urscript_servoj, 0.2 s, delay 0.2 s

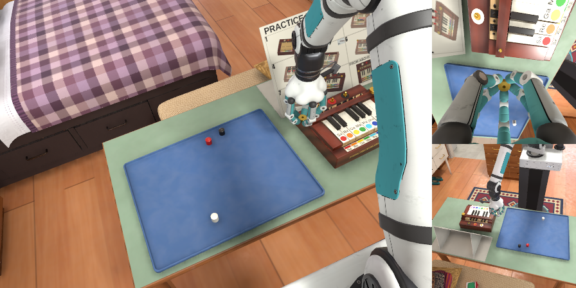R joints 19 42 98 1 41 -156, 585 -181 135, -1 1 -100, -72 69 1, 19, tips 0 -18 146, 17 -6 146, 11 14 147, -10 14 147, -17 -6 146. Torso joints 765. Base. Camera 46 195 826, 63 -14 -77, -36 -92 -13
servoj([0.3360, 0.7344, 1.7040, 0.0100, 0.7103, -2.7210])
rq_move(224)
set_thumb([0.000, -0.018, 0.146])
set_index([0.017, -0.006, 0.146])
set_middle([0.011, 0.014, 0.147])
set_ring([-0.010, 0.014, 0.147])
set_little([-0.017, -0.006, 0.146])
set_torso([0.765])
set_base([0.000, 0.000, 0.0000])

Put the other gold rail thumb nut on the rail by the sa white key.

servoj([0.4114, 0.8290, 1.5649, 0.0014, 0.7464, -2.9413])
rq_move(247)
set_thumb([0.000, -0.007, 0.141])
set_index([0.005, -0.001, 0.139])
set_middle([0.001, 0.001, 0.139])
set_ring([-0.002, 0.002, 0.139])
set_little([-0.003, -0.001, 0.139])
